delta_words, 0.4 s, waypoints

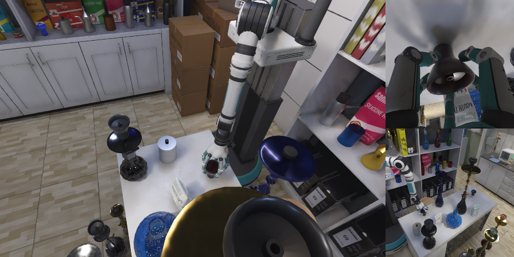R 140 869 519, -15 92 -37, -34 -40 -85, 71, tips 0 -37 147, 37 -12 146, 27 37 147, -27 38 147, -38 -12 146. Camera 929, 4 74 67, 100 -5 0

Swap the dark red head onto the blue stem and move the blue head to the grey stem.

R up 24 tipaway 0 close 20t500528486i464512480m476468482r523467482l536512480
